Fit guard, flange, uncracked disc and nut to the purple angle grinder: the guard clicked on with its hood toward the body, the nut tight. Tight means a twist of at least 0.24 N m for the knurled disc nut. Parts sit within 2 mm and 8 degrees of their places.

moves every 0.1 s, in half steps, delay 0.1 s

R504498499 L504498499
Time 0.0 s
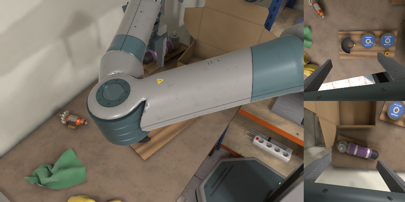C551 R527662518500600500435500424128e604623493 L501656403500600500565500576128e492593319

B500503501
B502510503
L501498498 B503520505
B505530508
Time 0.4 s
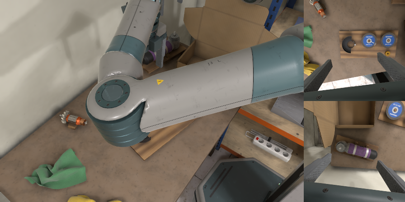C551 R525662516500600500435500424128e602623492 L500656402500600500565500576128e491593317

B506539510
B507547513
B508553515
B509558516
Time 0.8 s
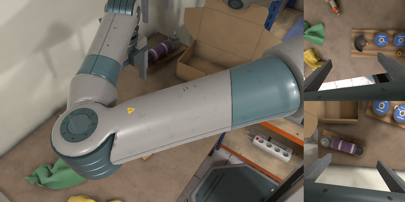C551 R506662500500600500438500422128e586623480 L484656385500600500562500578128e481593302

B509562516
B509564517
B509564518
B509563518
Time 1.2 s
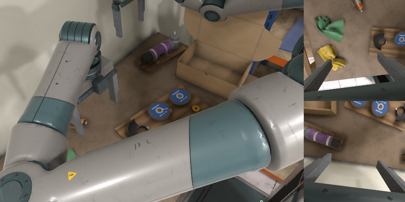C551 R480662475500600500442500419128e562623460 L464656359500600500558500581128e465593277

B509560516
B508555515
B507549514
B506541512
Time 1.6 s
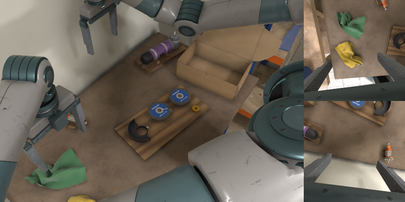C551 R456662449500600500446500416128e539624439 L446656333501600500554500584128e451593251

B505533509
B504524506
B503514504
hold
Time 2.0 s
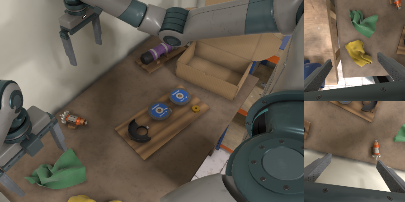C551 R445662436500600500448501415128e526624426 L437656319500600500552499585128e443593236

hold
hold
hold
hold
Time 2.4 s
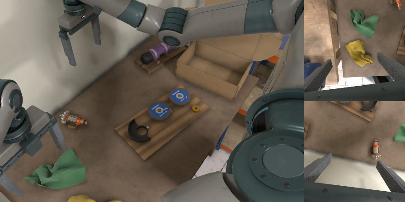C551 R445662437500600500448500415128e524624425 L438656320500600500552500585128e442593235

hold
hold
hold
hold
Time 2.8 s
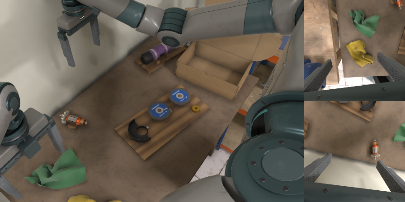C551 R444662436500600500448500415128e524623425 L437656319500600500552500585128e442593234

hold
hold
hold
hold
